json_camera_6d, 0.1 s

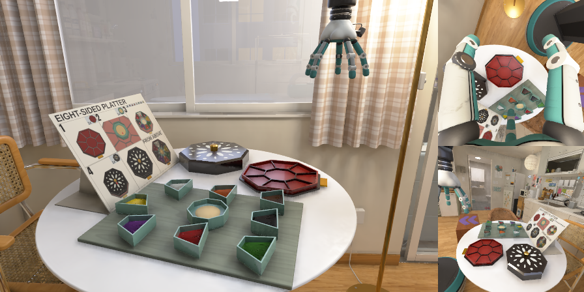R 360 -229 908, 2 95 30, -45 28 -85, 158, tips 0 -90 147, 85 -28 147, 53 73 147, -53 73 147, -85 -28 147. Base. Camera 1138, -2 -95 -30
{"arm": {"position": [0.360, -0.229, 0.908], "rotation": [0.894, 0.117, -0.433, -0.448, 0.278, -0.850], "gripper": 0.158, "thumb": [0.000, -0.090, 0.147], "index": [0.085, -0.028, 0.147], "middle": [0.053, 0.073, 0.147], "ring": [-0.053, 0.073, 0.147], "little": [-0.085, -0.028, 0.147]}, "base": [0.000, 0.000, 0.000]}

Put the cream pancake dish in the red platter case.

{"arm": {"position": [0.360, -0.229, 0.908], "rotation": [0.894, 0.118, -0.433, -0.448, 0.278, -0.850], "gripper": 0.158, "thumb": [0.000, -0.090, 0.147], "index": [0.085, -0.028, 0.147], "middle": [0.053, 0.073, 0.147], "ring": [-0.053, 0.073, 0.147], "little": [-0.085, -0.028, 0.147]}, "base": [0.039, -0.002, 0.070]}
